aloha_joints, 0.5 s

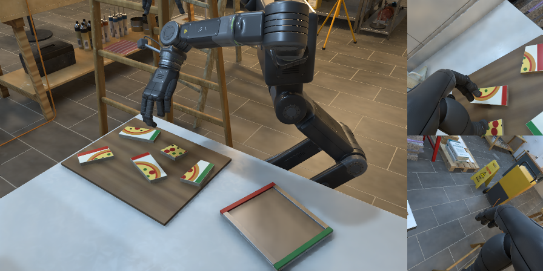R joints 129 7 -78 89 -94 101 -99, 432 63 320, 0 0 -100, 100 0 0, 96, tips 15 -12 123, 21 106 124, 4 106 125, -13 107 122, -28 104 102. L joints -14 122 19 118 77 -83 109, 427 439 135, 1 2 -100, -41 -91 -2, 40, tips 15 -19 125, 24 -74 126, 6 -74 125, -10 -40 66, -21 -39 60. Torso joints 230. Base. Camera 287 1264 654, 1 -82 -57, -100 -1 0
[-0.251, 2.129, 0.337, 2.060, 1.350, -1.457, 1.897, 0.41, 0.015, -0.019, 0.125, 0.024, -0.074, 0.126, 0.006, -0.074, 0.125, -0.010, -0.040, 0.066, -0.021, -0.039, 0.060, 2.256, 0.124, -1.367, 1.552, -1.632, 1.767, -1.727, 1.00, 0.015, -0.012, 0.123, 0.021, 0.106, 0.124, 0.004, 0.106, 0.125, -0.013, 0.107, 0.122, -0.028, 0.104, 0.102, 0.230, 0.000, 0.000, 0.000]

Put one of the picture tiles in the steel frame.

[-0.188, 1.926, 0.201, 1.989, 1.165, -1.262, 1.548, 0.68, 0.015, -0.006, 0.125, 0.024, -0.087, 0.126, 0.006, -0.086, 0.125, -0.010, -0.040, 0.066, -0.021, -0.039, 0.060, 2.257, 0.123, -1.367, 1.551, -1.632, 1.767, -1.727, 1.00, 0.015, -0.012, 0.123, 0.021, 0.106, 0.124, 0.004, 0.106, 0.125, -0.013, 0.107, 0.122, -0.028, 0.104, 0.102, 0.231, 0.000, 0.000, 0.000]
